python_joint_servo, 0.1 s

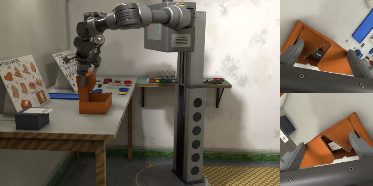R joints 91 22 -104 114 -57 -27 44, 525 -60 189, 37 33 -87, -65 -58 -49, 93. L joints 91 27 -104 87 -50 14 -25, 591 91 190, 2 -48 -88, 3 -88 48, 92. Torso joints 814. Base. Camera 816 1666 459, -32 -92 -22, -94 33 0
right.servo_j([1.587, 0.384, -1.814, 1.996, -0.992, -0.468, 0.770])
right.gripper.move(0.093)
left.servo_j([1.582, 0.474, -1.819, 1.510, -0.867, 0.250, -0.436])
left.gripper.move(0.092)
torso.move(0.814)
base.move(0.000, 0.000, 0.000)

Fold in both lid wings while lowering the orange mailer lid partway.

right.servo_j([1.506, 0.389, -1.828, 2.060, -0.927, -0.736, 0.848])
right.gripper.move(0.088)
left.servo_j([1.466, 0.576, -1.743, 1.599, -0.724, 0.166, -0.372])
left.gripper.move(0.088)
